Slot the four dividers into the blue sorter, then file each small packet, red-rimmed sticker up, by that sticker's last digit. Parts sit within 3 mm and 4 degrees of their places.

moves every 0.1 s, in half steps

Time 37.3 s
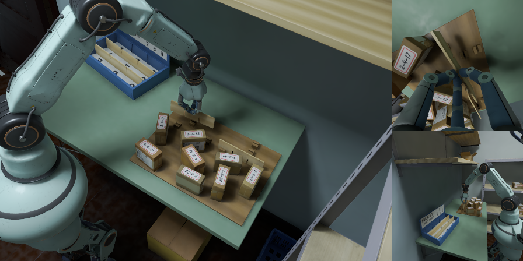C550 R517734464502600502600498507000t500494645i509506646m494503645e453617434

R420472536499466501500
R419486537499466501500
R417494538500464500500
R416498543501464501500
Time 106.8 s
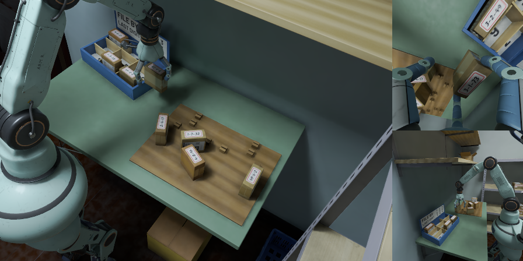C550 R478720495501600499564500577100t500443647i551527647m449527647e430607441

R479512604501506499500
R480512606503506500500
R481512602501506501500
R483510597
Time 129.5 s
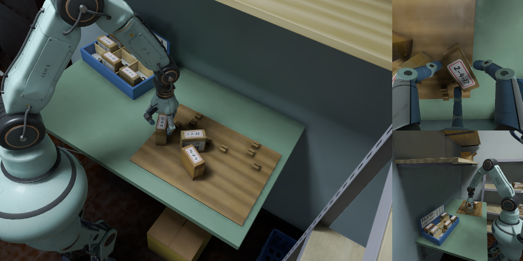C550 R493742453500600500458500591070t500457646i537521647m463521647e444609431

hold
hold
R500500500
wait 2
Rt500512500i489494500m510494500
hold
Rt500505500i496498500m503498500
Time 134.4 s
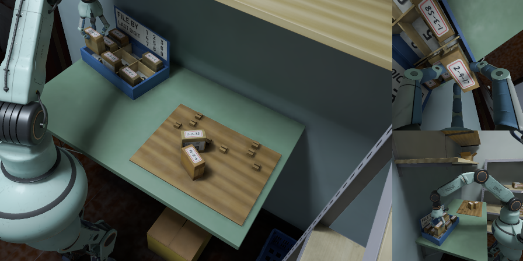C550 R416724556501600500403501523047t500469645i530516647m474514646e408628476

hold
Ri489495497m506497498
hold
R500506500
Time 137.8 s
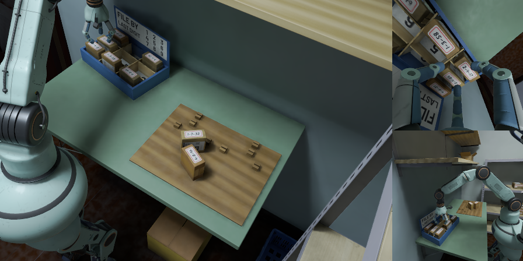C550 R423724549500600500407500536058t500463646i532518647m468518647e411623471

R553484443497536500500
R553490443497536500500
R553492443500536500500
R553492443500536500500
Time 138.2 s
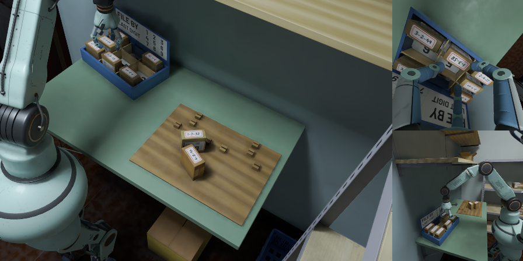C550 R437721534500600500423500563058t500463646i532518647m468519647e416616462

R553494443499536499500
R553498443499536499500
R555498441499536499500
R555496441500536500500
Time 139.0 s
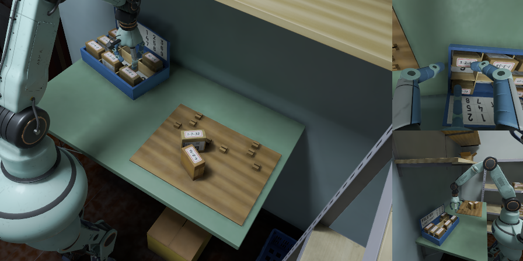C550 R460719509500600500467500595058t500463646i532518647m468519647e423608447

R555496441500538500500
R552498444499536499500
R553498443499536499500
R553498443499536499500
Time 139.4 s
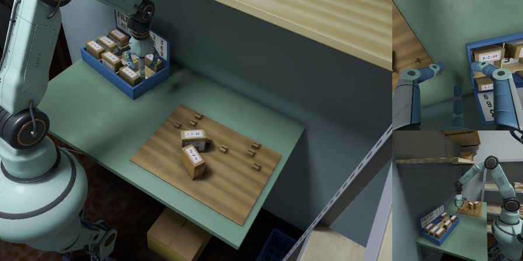C550 R471719498500600500491500600058t500463646i532518647m468519647e426606441

R555498441500536500500
R553498443500536500500
R555496444499536499500
R555496441499536499500
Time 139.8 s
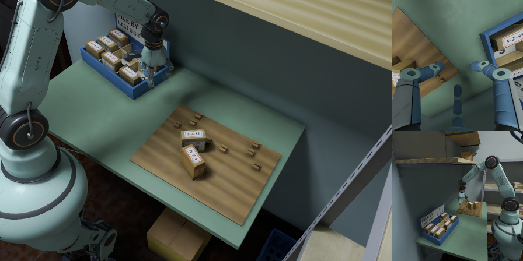C550 R484718484500600500522500598058t500463646i532518647m468519647e430605436

R555498441500536500500
R555498441500536500500
R555498444499536499500
R555498444499536499500
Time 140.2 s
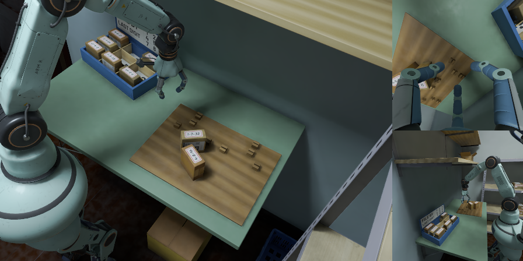C550 R495718472500600500545500589058t500463646i532518647m468519647e434605432

R553498443500536500500
R555498441500536500500
R553500443499534499500
R553502443499534499500
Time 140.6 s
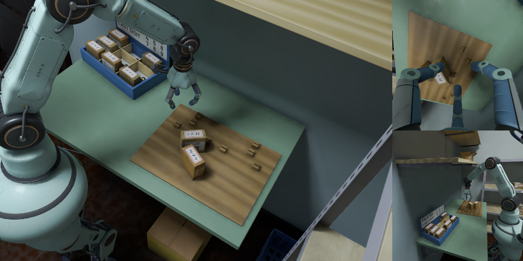C550 R508717458500600500570500572058t500463646i532518647m468519647e440606428

R552502447499530499500
R547504451500520500500
R537506461500512500500
R524508474
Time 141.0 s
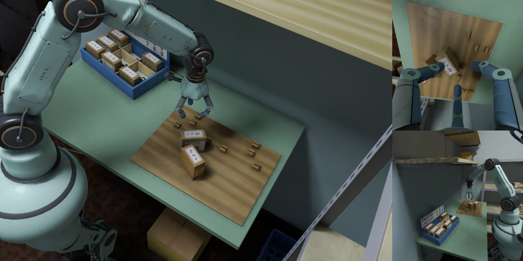C550 R517718448500600500579500561058t500463646i532518647m468519647e446609425

R512508486
hold
hold
hold
hold
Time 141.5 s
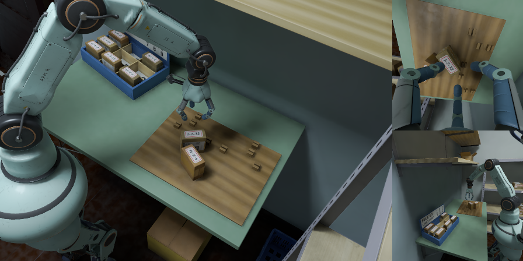C550 R518719447500600500579500562058t500463646i532518647m468519647e447610425

hold
R500508500t500488500i510506500m489506500
R501516499t500476500i521512500m479512500
R501522499t500473500i523514500m477513500
R500522500t500482500
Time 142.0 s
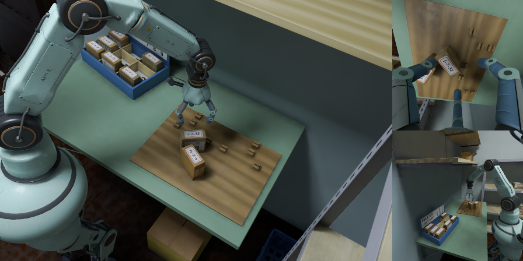C550 R518721447500600500579500562088t500447647i545525648m455526647e448611425

R500522500i508505499
R500522500
R500522500
R500522500
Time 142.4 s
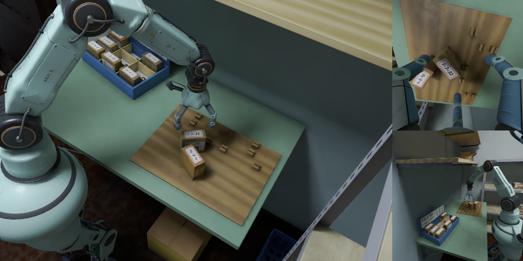C550 R518727447500600500579500562115t500435647i557533647m444532647e450612426

R500524500
R500522500
R500522500
R500524500
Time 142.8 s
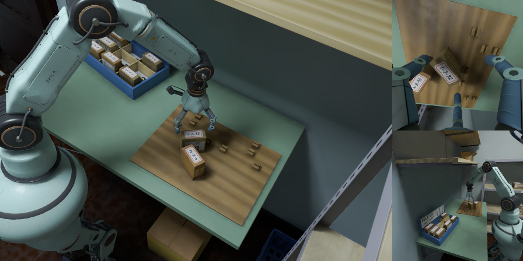C550 R518732447500600500579500562115t500434647i557533647m444532647e453614427

R500528500
R500530500
R500528500
R500522500
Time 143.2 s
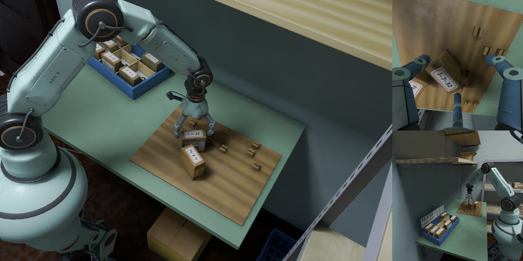C550 R518738447500600500579500562115t500434647i557533647m444532647e456617428

R500512500
hold
hold
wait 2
Rt500507500i491495500m509495500
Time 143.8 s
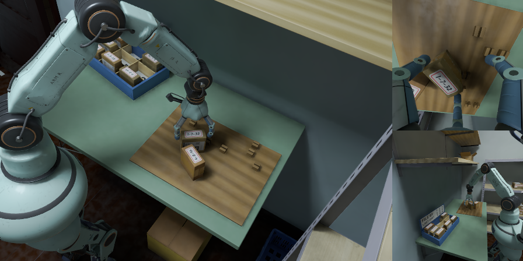C550 R518740447500600500579500562114t500435647i557533647m444532647e456617428

hold
Ri496498500m504498500
Ri497498500m503498500
Rt500497500
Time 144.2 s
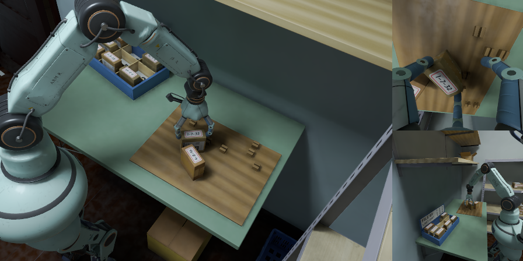C550 R518740447500600500579500562100t500441647i549529647m451529647e456617428

Rt500499500i495497500m505497500
R500494500
R500486500t500505500i494497500m506496500
R500468500t500506500i495497500m506496500
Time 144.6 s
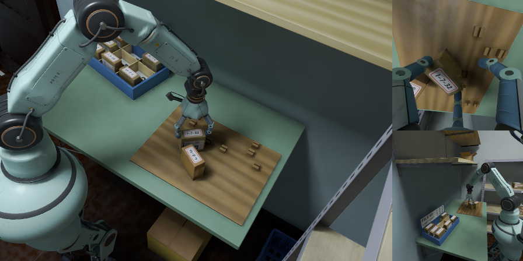C550 R518738447500600500579500562094t500440647i544525647m454528647e456617428

R500448500t500506500i495497500
R497426506500494500500
R491408511500488500500t500504500i499500500m503495500
R486418520500480500500t500503500i502501500m502495500
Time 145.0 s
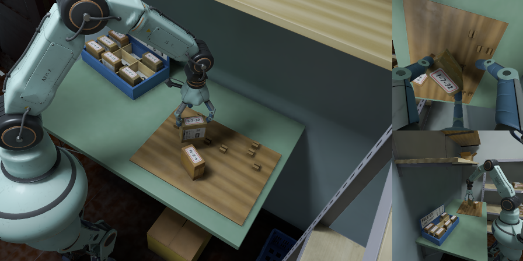C550 R517721449501600500575499566091t500441646i541524647m455528647e448611426

R480442528499470501500t500502500m501496500
R475466532499464501500
R474484534500464500500i502501500
R474492534500462500500t500502500
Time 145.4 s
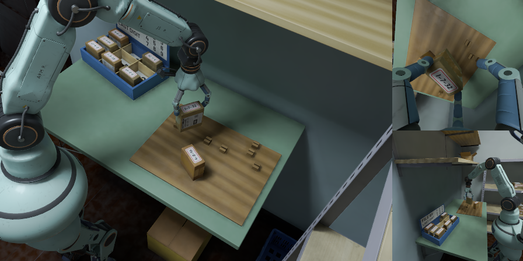C550 R512714456500600500555500584093t500440646i543525647m454528647e442607427

R474496534500462500500m501497500
R474500534500464500500
R474502534500464500500
R474502534500462500500m502498500
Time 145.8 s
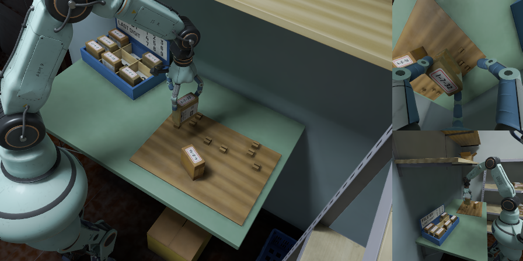C550 R506714463501600500529500596094t500440646i543525647m453528647e439606429

R473502532500462500500
R473502532500464500500
R473504532500464500500
R473504532500462500500
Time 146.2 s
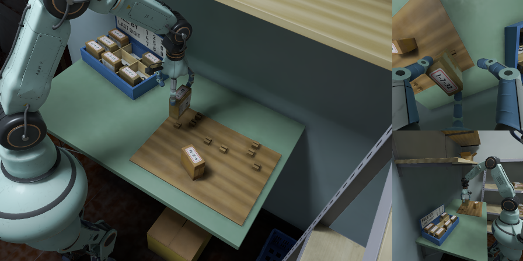C550 R500715470501600500501500600094t500440646i543525647m454528647e437606431

R474504534500462500500
R473504535501464501500
R473504535501464501500
R474504534500464500500
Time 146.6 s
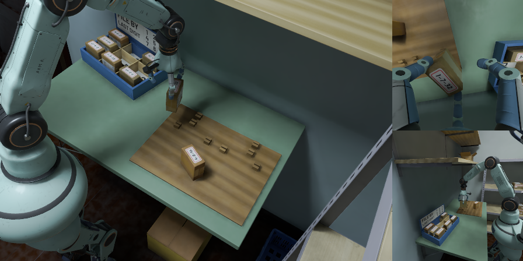C550 R494716478500600500473500596094t500440646i544525647m454528647e435606434

R473504535500464500500
R471504536500462500500
R471504536500462500500
R473506538500464500500
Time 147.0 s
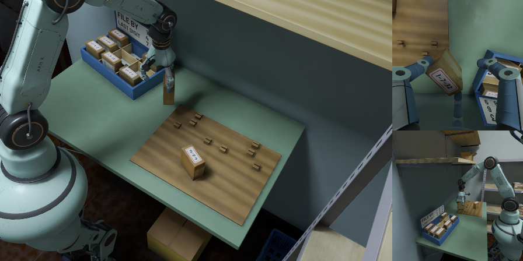C550 R488717486500600500447500585094t500440646i544525647m454528647e433606437

R471506539500462500500
R471504539500462500500
R471504539500464500500
R470506543500464500500
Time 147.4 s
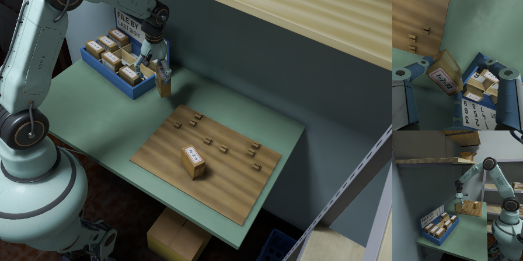C550 R482719495500600499425501567094t500440646i544525647m454528647e431607441

R465506548500462500500
R462506550500464500500
R457506556503464500500
R449506566503464500500
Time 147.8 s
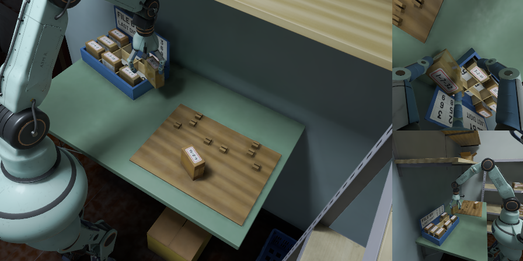C550 R473720507500600500410500543094t500440646i544525647m454528647e429609446

R441504574500466500500
R432504580500472500500
R427502582501480501500
R425502581501488501500
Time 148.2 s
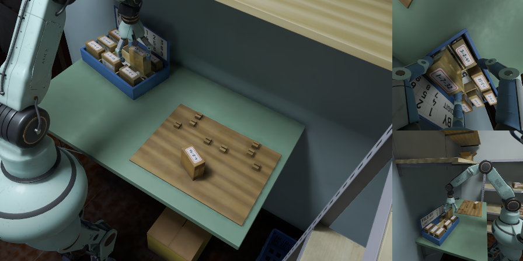C550 R457721524500600499403500525094t500440646i544525647m454528647e425613455

R428502578500494500500
R438500582500496500500
R459500593
R486500589
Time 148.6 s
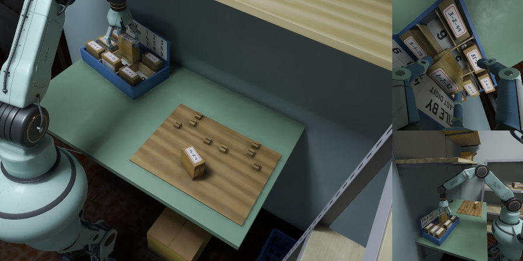C550 R446721543501600499403501523094t500440646i544525647m454528647e421621466

R514502572
R526502550503500500500
R524502530
R514502514
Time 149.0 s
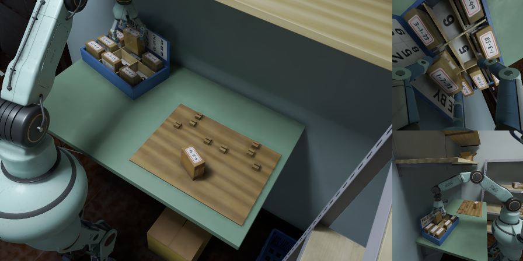C550 R450722552500600499403500523094t500440646i544525647m454528647e423631474

hold
hold
hold
hold
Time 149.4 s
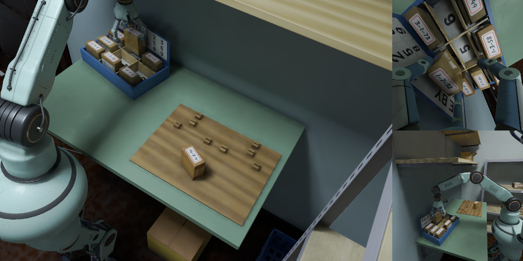C550 R451722553500600500403500523094t500440646i544525647m454528647e424632475

hold
R500510503500502500500
R497526503500504500500
R497546503501504501500
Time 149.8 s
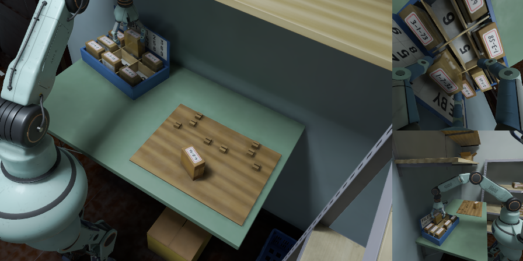C550 R450726553500600500403500525094t500440646i544525647m454528647e424633475

R499558501501504501500
R500556500
R500546500
R500528500
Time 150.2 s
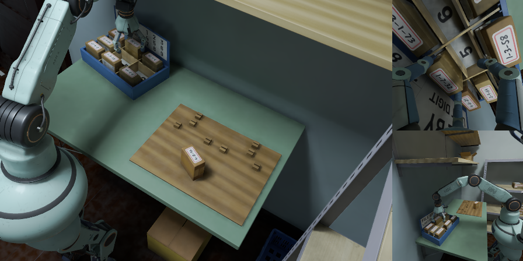C550 R450737554500600500403500526094t500440646i544525647m454528647e425637478

R501516499
R501508499
R500502500
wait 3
Rt500501500m501499500
Rt500501500m500500501
Rt500498500i502501500m498501500
Rt500496500i504502500m496502500
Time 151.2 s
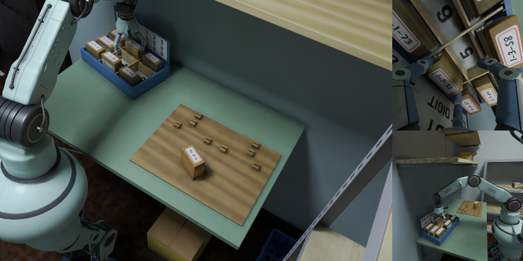C550 R450739554500600500403500526095t500439646i544525647m453529647e425638479

Rt500493500i510506500m493503500
Rt500497500m494502500
Rt500501500
Rt500503500m499500499
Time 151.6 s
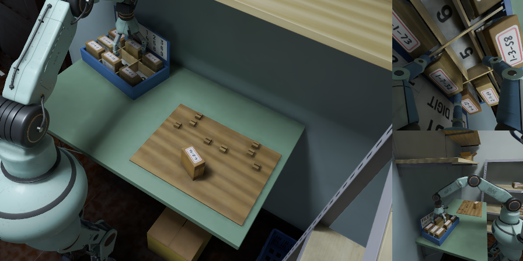C550 R450739554500600500403500526109t500435646i552530647m447531647e425638479

hold
hold
R500494500
R500482500
R501460499
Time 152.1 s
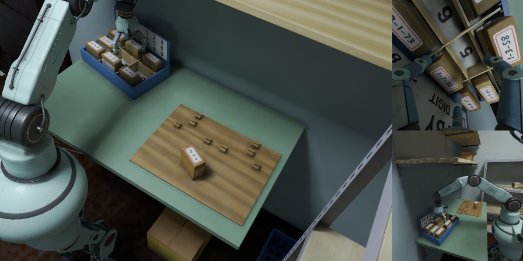C550 R450736554500600500403500526108t500437646i553531647m447531646e425637478

R500436494
R500436469
R501456432500502500500
R503480405500504500500
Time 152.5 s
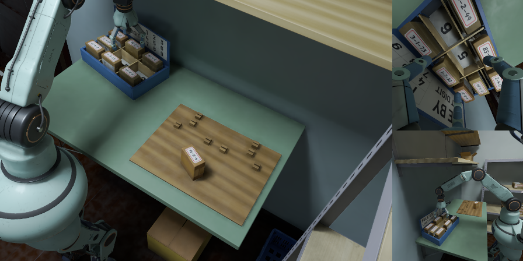C550 R451725544500600501404500527108t500437646i553531647m447531646e424627471

R506494394500504500500
R510500393497504500500
R513500396497506500500
R517500397
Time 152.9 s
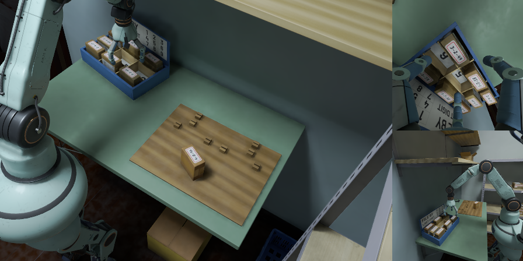C550 R453724521500600501405500531108t500437646i554531647m447531646e423613456

R520500397499504501500
R521500399497506500500
R527500399497506500500
R531500400
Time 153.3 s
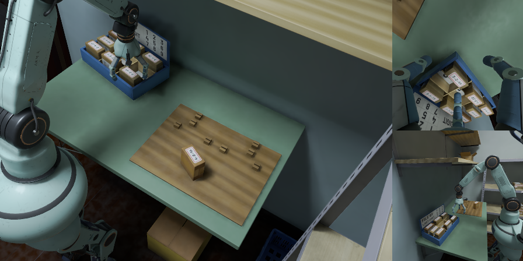C550 R459724498500600501406499534108t500437646i554531647m447531646e423605443

R536500402499504499500
R540500403499506499500
R543502406
R547502407497504500500
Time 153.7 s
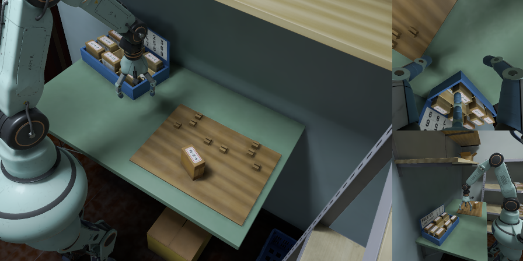C550 R466725479500600501407500536108t500437646i554531647m447531646e423601433

R551500409497506500500
R555500410499506499500
R559500415499504499500
R564500416499504499500
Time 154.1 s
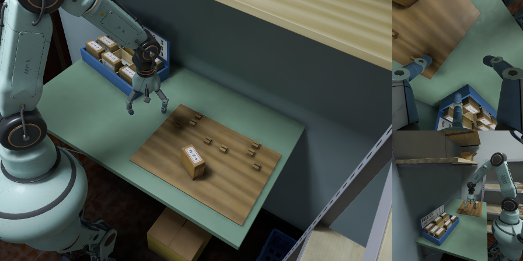C550 R478725460500600501408499540108t500437646i554531647m447531646e426600426

R568500418499506499500
R571500421
R573500426497504500500
R578500428497506500500
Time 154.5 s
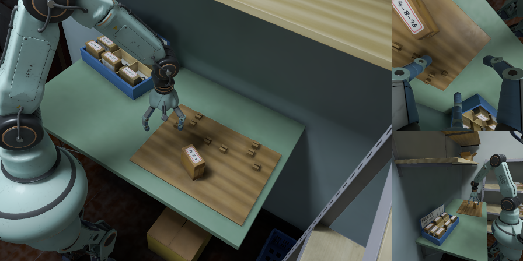C550 R493725442499600500410499543108t500437646i554531647m447531646e433601422

R579500429499506499500
R579500432499504499500
R579500438499504499500
R574500445
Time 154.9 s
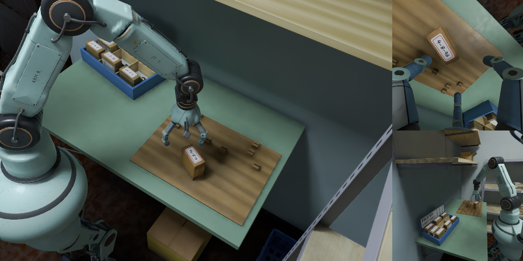C550 R512725425499600500412499547108t500437646i554531647m447531646e444606417

R562500454499502499500
R544500468
R530500479
R516500490
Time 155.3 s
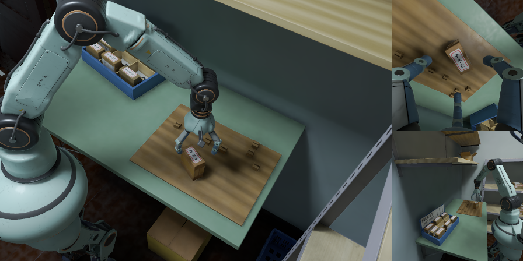C550 R521725419499600500412500547108t500437646i554531647m447531646e450609415

hold
R500500500
hold
hold
hold
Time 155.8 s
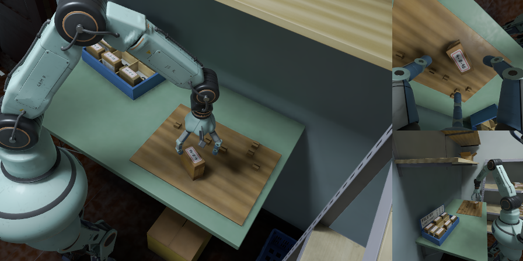C550 R521725419500600500412500547108t500437646i554531647m447531646e451610415

R500506500t500513500i490494500m511494500
R500510500
R500514500i490494500m511494500
R499514499t500505500i496498500m504497500
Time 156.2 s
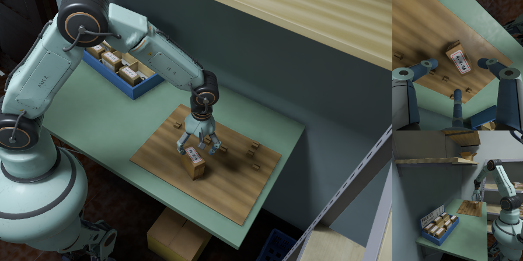C550 R521727419500600500412500547084t500450646i544525647m457525646e452610415

R497514500i496498500m504497500
R500514500t500504500i496498500m503498500
R500514500t500499500i494496500m506497500
R500514500t500505499i487492498m512493498
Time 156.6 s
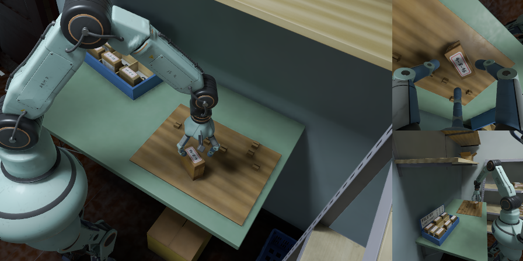C550 R521730419500600500412500547076t500452646i539522647m462522646e453611415

R500514500t500503500i497498500m503498500
R500516500t500502500i502502500m497502500
R500528500
R500538500
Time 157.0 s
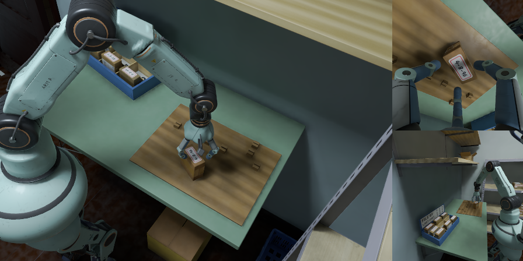C550 R521735419500600500412500547073t500455646i538522646m462522646e455613415

R500536500i502501500
R500524500
R500512500
hold
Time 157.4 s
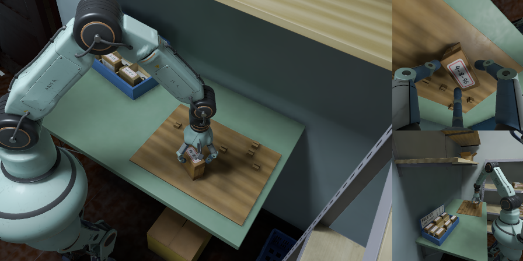C550 R521740419500600500412500547075t500455646i539523646m461523646e458616415

hold
hold
R500500500500502500500
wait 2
Rt500506500i495497500m505497500
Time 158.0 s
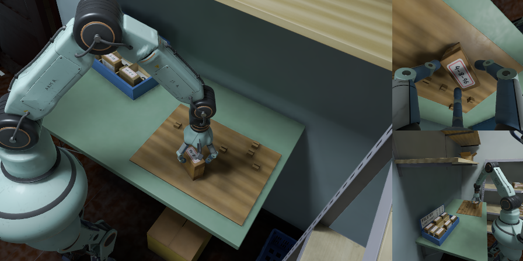C550 R521740419500600500412500548074t500455646i539523646m461523646e458616415

Rt500512500i490494500m510494500
Ri490494500m510494500
Rt500503499i495497499m504497499
Rt500505499i492495498m507496498
Rt500506498i490494497m509496498
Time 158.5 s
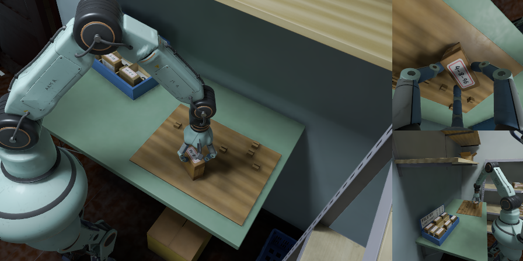C550 R521740419500600500412500548056t500464646i532519646m469517646e458616415

R500498500t500508498i490494497
R500490500i489493497m509497498
R500478500
R499458501t500506499m508499498
